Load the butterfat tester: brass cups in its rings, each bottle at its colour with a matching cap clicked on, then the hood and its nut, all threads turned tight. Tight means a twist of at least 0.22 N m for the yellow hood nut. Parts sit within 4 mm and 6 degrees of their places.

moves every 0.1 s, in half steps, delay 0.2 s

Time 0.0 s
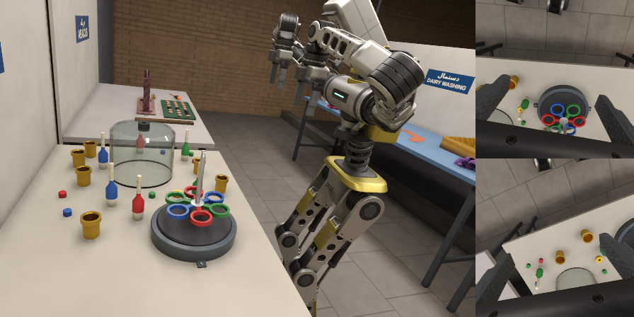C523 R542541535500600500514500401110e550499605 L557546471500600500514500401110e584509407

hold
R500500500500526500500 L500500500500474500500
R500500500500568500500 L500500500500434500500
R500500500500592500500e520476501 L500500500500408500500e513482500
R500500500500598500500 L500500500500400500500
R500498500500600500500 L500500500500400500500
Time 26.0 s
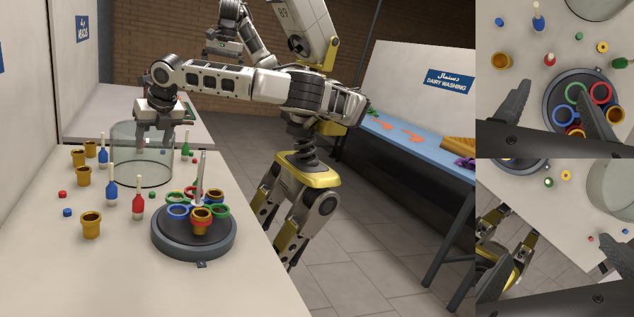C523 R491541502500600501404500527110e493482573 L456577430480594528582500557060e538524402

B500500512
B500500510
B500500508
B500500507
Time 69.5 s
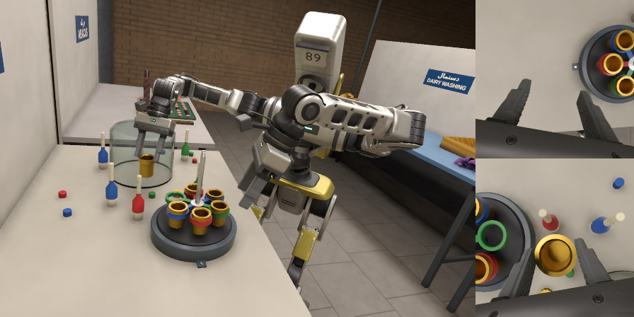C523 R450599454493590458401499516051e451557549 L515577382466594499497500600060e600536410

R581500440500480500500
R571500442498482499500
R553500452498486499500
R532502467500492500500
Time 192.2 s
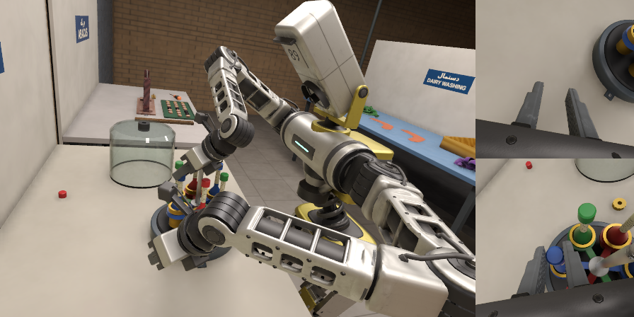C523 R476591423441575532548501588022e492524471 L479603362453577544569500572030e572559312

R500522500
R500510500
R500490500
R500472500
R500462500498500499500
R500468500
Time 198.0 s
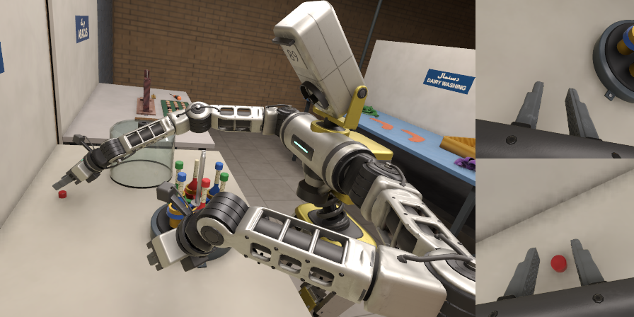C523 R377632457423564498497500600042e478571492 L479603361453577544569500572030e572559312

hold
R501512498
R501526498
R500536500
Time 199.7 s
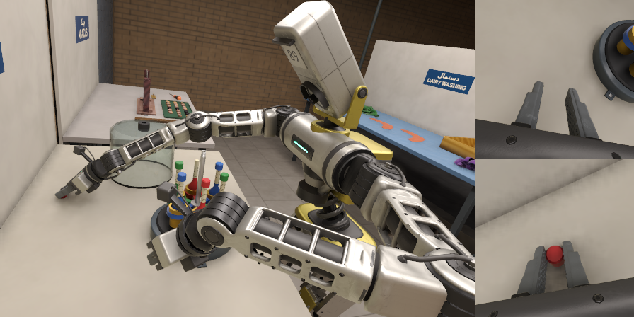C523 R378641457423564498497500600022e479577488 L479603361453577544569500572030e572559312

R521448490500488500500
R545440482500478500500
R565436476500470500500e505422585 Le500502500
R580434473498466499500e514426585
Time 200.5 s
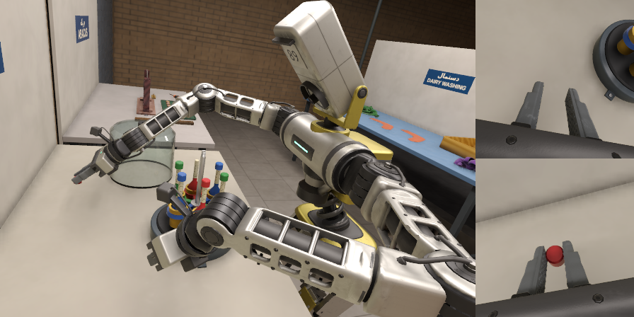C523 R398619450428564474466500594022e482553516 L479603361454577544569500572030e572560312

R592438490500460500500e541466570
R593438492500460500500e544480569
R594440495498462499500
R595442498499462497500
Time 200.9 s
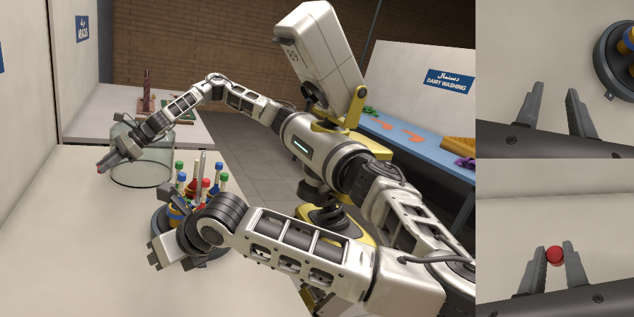C523 R418606447438564455441500581022e491548532 L479603361453577544569500572030e572560312

R595444498500460500500
R596448500500460500500
R594452504500460500500
R594456504500460500500
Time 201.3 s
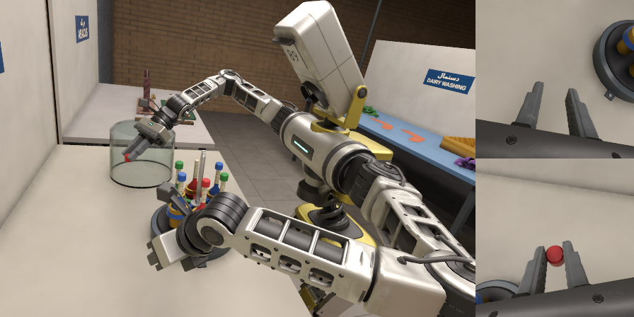C523 R439593447453564439421500561022e501546544 L479603361453577544569500572030e572560312

R595464502500460500500
R593472501500460500500
R589482500501462498500
R586490498501462498500
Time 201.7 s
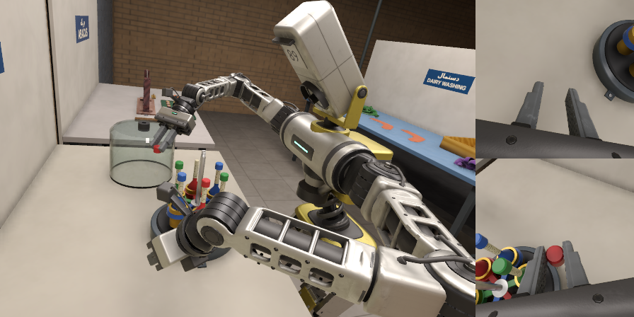C523 R459585448472564428407500536022e509550552 L479603361453577544569500572030e572560312

R581500493498462499500e516506512
R573508492498464499500
R555512492500474500500
R535512493500482500500
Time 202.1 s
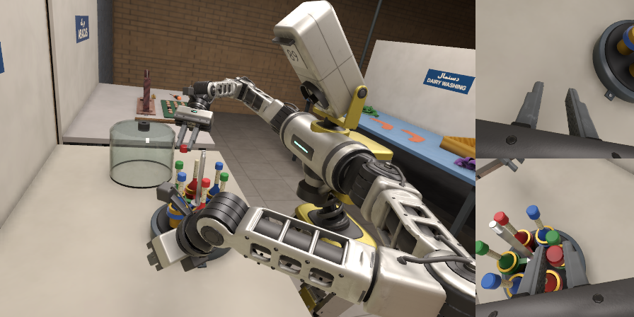C523 R478583447493564423400500508022e513552554 L479603361453577544569500572030e572560312

R518506495
hold
hold
hold
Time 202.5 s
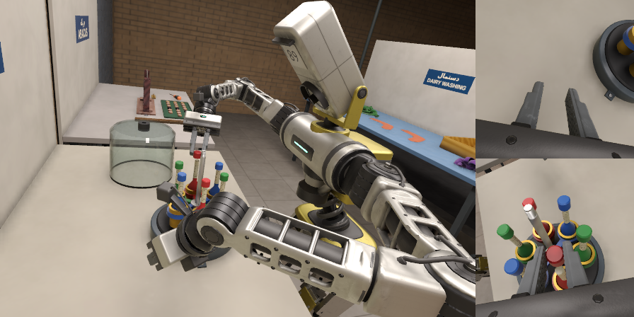C523 R484585446502564423400500497022e512553554 L479603361453577544569500572030e572560312

hold
hold
hold
R499500502
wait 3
R500502504
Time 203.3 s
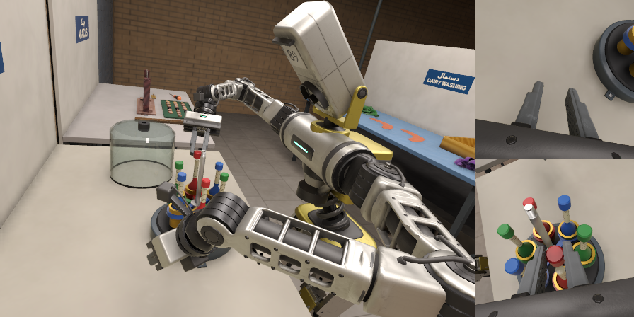C523 R484585446502564423400500497022e512553555 L479603361453577544569500572030e572560312

R499502511
R499504515
R500506513
R501510507
R499512502
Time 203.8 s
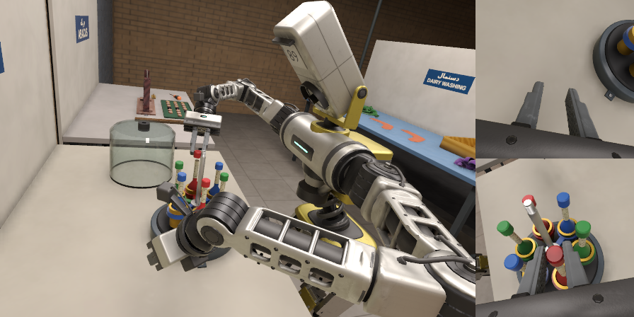C523 R484586449502564423400500497022e515555556 L479603361453577544569500572030e572560312

R500512500
R500514500
R500514500
R500514500
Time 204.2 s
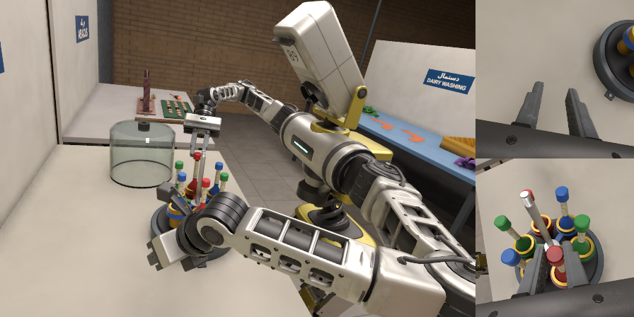C523 R484588449502564423400500497022e515555556 L479603361453577544569500572030e572560312

R500512500
R500510500
hold
hold
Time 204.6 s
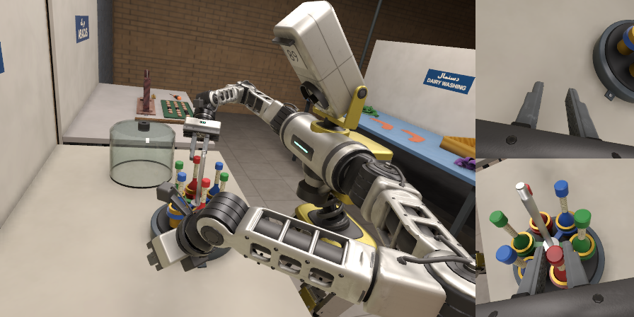C523 R484591449502564423400500497022e515556556 L479603361453577544569500572030e572560312

hold
R500508500
R500512500
R500516500
R500520500
R500524500
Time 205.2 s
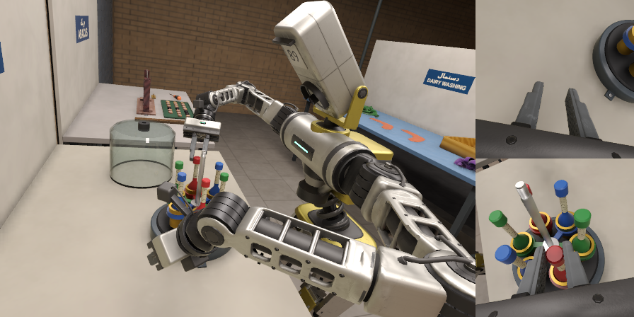C523 R484591449502563422400499498022e515556557 L479603361453577544569500572030e572560312

R502526501
R500526500
hold
R500528500
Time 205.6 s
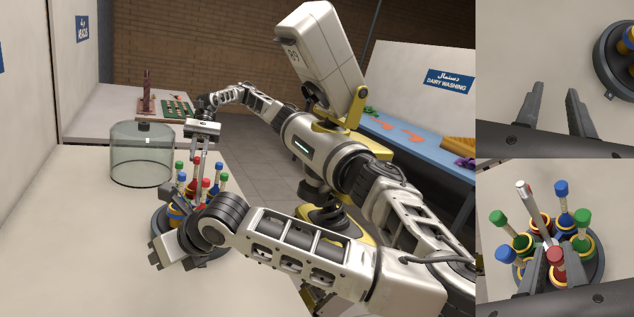C523 R484591449501562422400499498022e516557557 L479603361453577544569500572030e572560312

R500526500
R500518500
R500508500
R500494500
R500480500
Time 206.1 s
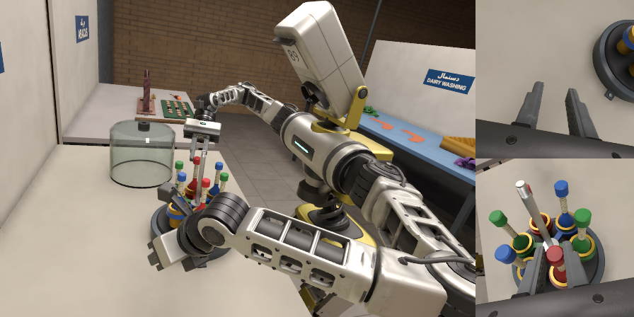C523 R484591449502563422400499498022e515557557 L479603361453577544569500572030e572560312

R500472500
R500478500
R500488500
hold
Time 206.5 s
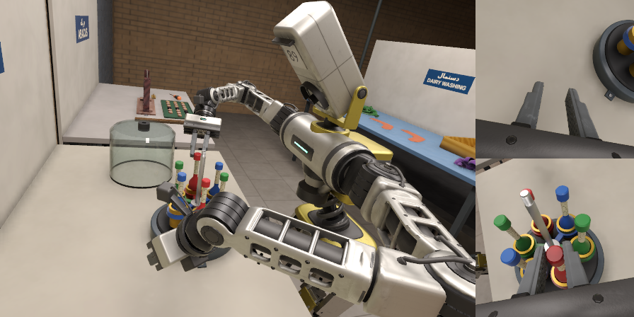C523 R484587449502564423400500497022e515556556 L479603361453577544569500572030e572560312

hold
hold
R499514502
R499528502
R500526500
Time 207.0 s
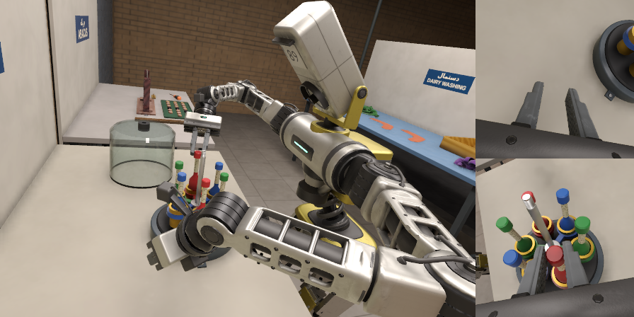C523 R484587449502564423400500497022e515556556 L479603361453577544569500572030e572560312

R500516500502500501514
R502508501
hold
hold
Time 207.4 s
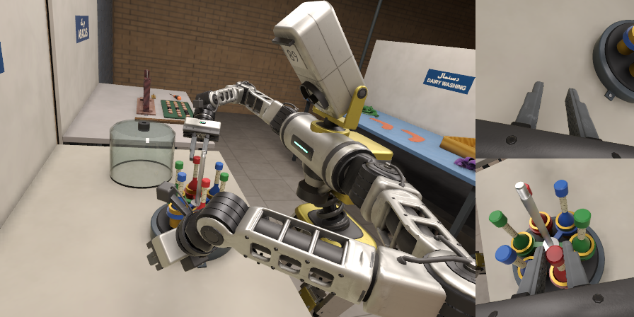C523 R484591449502564423400500497034e515556556 L479603361453577544569500572030e572560312

hold
hold
hold
R500486500
R497470501
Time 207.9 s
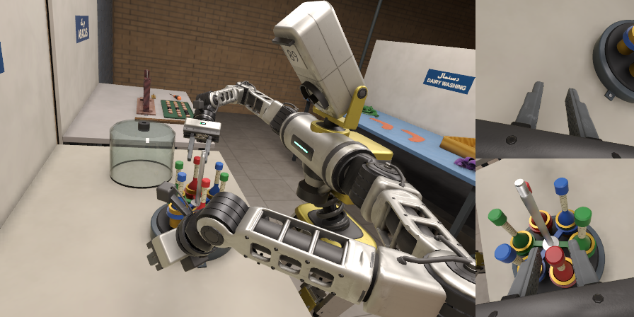C523 R484592449502564423400500497036e515557556 L479603361453577544569500572030e572560312

R491464509
R481466520501504498500
R462476541504508500500
R445486562507512499500
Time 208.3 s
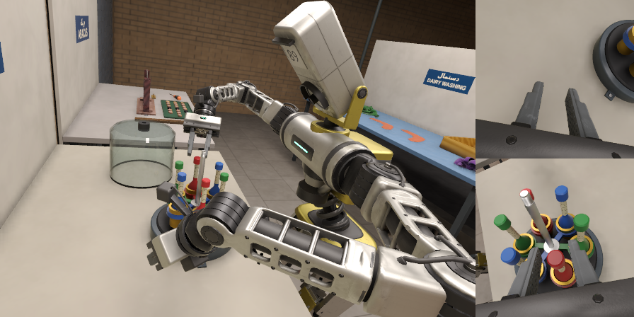C523 R483586451502565424400500498036e516556557 L479603361453577544569500572030e572560312

R434494575509514500500
R430500579512516499524
R429504581512518499500
R429506581513520497500
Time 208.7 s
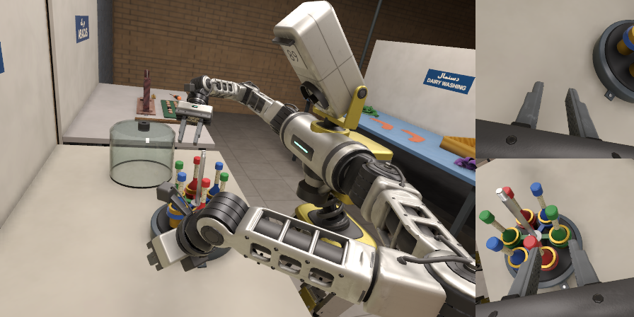C523 R470583465495569427400500507036e519558559 L479603361453577544569500572030e572560312

R427508580514522498500e501494498
R427508580517524497500e494484495
R427506580517524497500
R425506579518526495500
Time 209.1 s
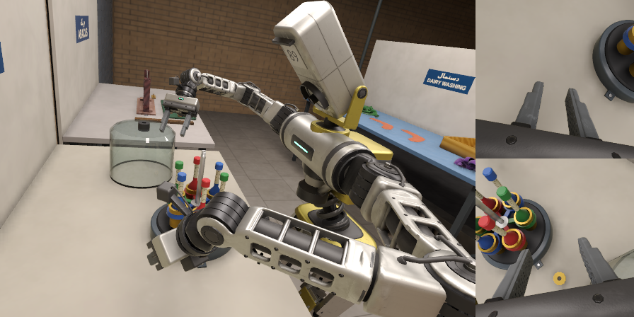C523 R455584482485576436403500523060e520557559 L479603361453577544569500572030e572560312

R426504577516524495500
R425500575514522494500
R429498572512518495500
R434496566510512498500
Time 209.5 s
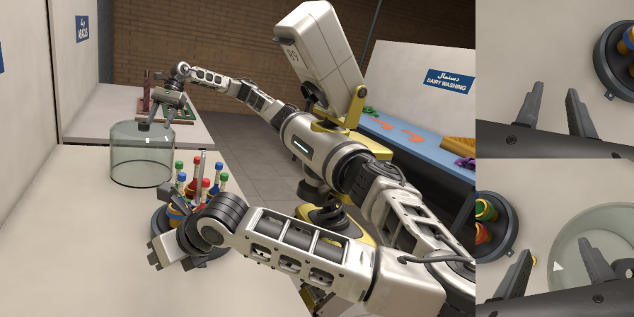C523 R439585500478583449408501540060e514553556 L479603361453577544569500572030e572560312

R451496549507506499500
R469498531503504499500
R484500514
hold
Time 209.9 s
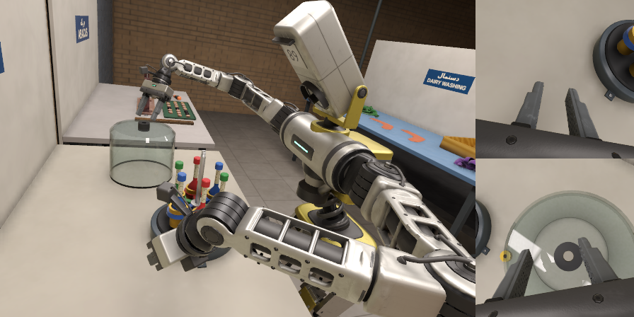C523 R426584512477587456412500547060e508550551 L479603361453577544569500572030e572560312

hold
hold
R500512500
R502526501
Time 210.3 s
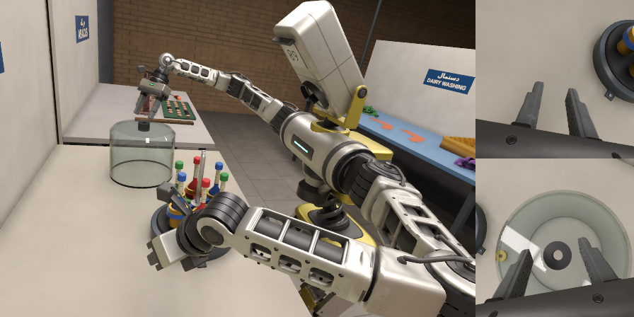C523 R425584513477587456412500547060e508550551 L479603361453577544569500572030e572560312

R502538501
R501540498
R501530498
R500516500502500501460
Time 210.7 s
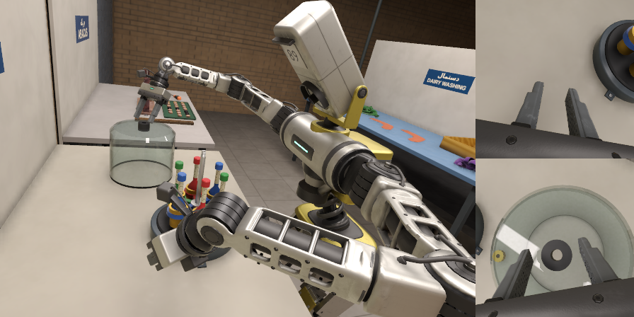C523 R425590513476587456412500547060e508552552 L479603361453577544569500572030e572560312

R500508500502500501460
R500504500500500500460
R500502500500500500490
R500502500500500500490
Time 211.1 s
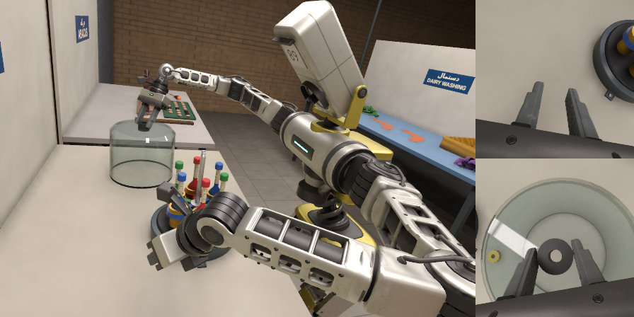C523 R425593513476587456412500547041e509553552 L479603361453577544569500572030e572560312

R500502500500500500490
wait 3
R500488500
R501472498
R509446487e505478498
R520430472e504478500
R528422461e508482502
